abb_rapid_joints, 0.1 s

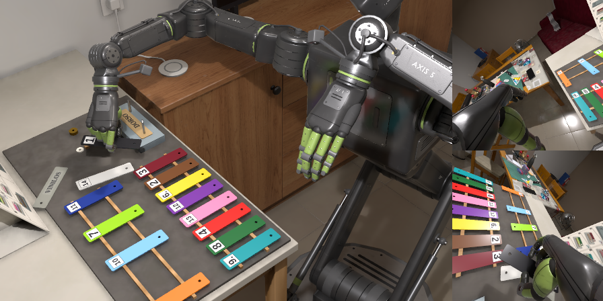R joints 105 90 -101 90 113 -66 -42, 424 -489 941, -1 -1 -100, 80 60 -2, 19, tips 17 23 107, 17 69 108, 6 44 63, -10 42 56, -22 42 51. L joints 131 36 -79 115 99 -101 80, 366 92 1191, 0 0 -100, -100 0 0, 96, tips 15 12 123, 21 -106 124, 4 -106 125, -13 -107 122, -28 -104 102. Torso joints 361. Base. Camera 1088 570 1945, -53 -54 -65, -67 74 -6
T_ROB_R: MoveAbsJ [104.8,90.2,-101.1,89.5,113.2,-65.5,-41.8], vmax, fine, tool0;
T_ROB_R: g_MoveTo 19.0;
T_ROB_R: Set_thumb [16.8,22.7,107.0];
T_ROB_R: Set_index [17.0,68.8,108.5];
T_ROB_R: Set_middle [6.4,44.5,63.1];
T_ROB_R: Set_ring [-10.4,42.1,56.1];
T_ROB_R: Set_little [-22.2,41.6,51.0];
T_ROB_L: MoveAbsJ [130.9,35.7,-78.6,114.6,98.7,-101.0,80.2], vmax, fine, tool0;
T_ROB_L: g_MoveTo 96.0;
T_ROB_L: Set_thumb [15.0,12.0,123.1];
T_ROB_L: Set_index [21.1,-105.7,124.2];
T_ROB_L: Set_middle [4.0,-106.2,125.3];
T_ROB_L: Set_ring [-12.5,-106.9,121.5];
T_ROB_L: Set_little [-28.1,-104.4,102.2];
Set_torso [361.4];
Set_base [0.0,0.0,0.0];

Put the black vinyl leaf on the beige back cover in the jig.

T_ROB_R: MoveAbsJ [107.1,97.1,-100.8,95.5,106.5,-64.7,-31.9], vmax, fine, tool0;
T_ROB_R: g_MoveTo 4.0;
T_ROB_R: Set_thumb [16.8,27.6,104.8];
T_ROB_R: Set_index [18.3,61.2,105.4];
T_ROB_R: Set_middle [6.4,44.5,63.0];
T_ROB_R: Set_ring [-10.6,42.3,55.8];
T_ROB_R: Set_little [-22.0,41.6,51.1];
T_ROB_L: MoveAbsJ [131.0,35.6,-78.5,114.3,98.8,-101.2,80.0], vmax, fine, tool0;
Set_torso [359.5];
